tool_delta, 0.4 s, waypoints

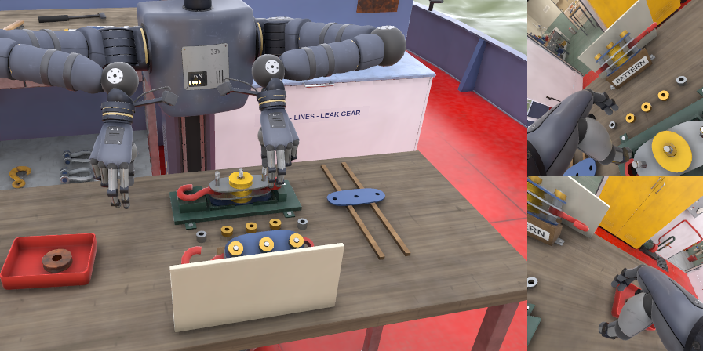R -255 606 874, 0 100 0, 0 0 -100, 64, tips 15 7 125, 24 86 126, 6 86 125, -10 41 66, -22 39 59. L 39 617 984, 0 100 -1, -25 1 97, 68, tips 15 -5 125, 23 -88 125, 7 -88 126, -10 -40 66, -21 -39 59. Base. Camera 734, 2 54 84, 100 -4 0

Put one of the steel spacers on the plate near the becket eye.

R500500500t500500500i500501500m500500500r500500500l500500500 L440437567499500499499t500500500i500499500m500499500r500500500l500500500 B500500500
